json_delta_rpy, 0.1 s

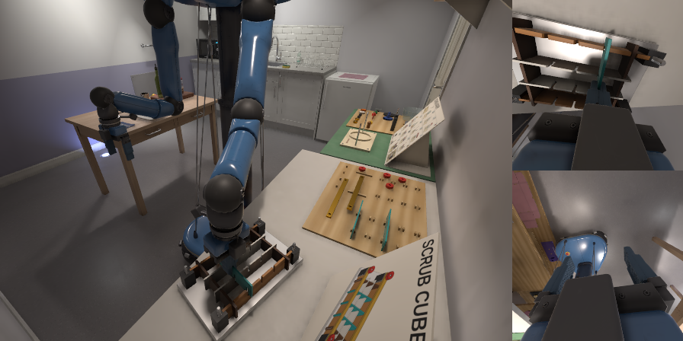R 396 -237 952, 0 0 -100, 0 -100 0, 94. L 614 401 898, 0 0 -100, 94 -35 0, 3. Base. Camera 916 615 1400, -77 -37 -53, -44 90 1

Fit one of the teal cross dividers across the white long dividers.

{"left": {"position": {"x": -0.1, "y": -0.3, "z": -2.3}, "grip": 0.00}}
